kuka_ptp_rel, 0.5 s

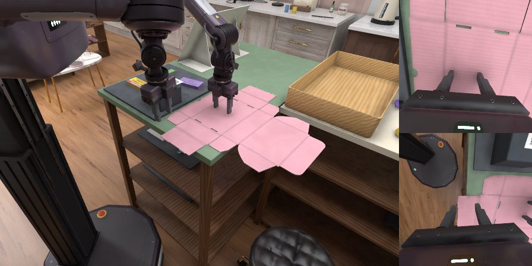R joints 89 -9 -111 97 -66 -8 48, 312 120 91, 5 7 -100, 53 84 9, 45. L joints 85 41 -120 81 -56 -6 2, 517 292 16, 7 8 -99, 78 -63 0, 55. Torso joints 851. Base. Camera 455 -563 544, -3 79 -61, 100 4 1

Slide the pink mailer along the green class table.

L: PTP_REL {A1 -0.65, A2 -0.60, A3 0.98, A4 1.85, A5 -1.02, A6 -1.75, A7 4.16}
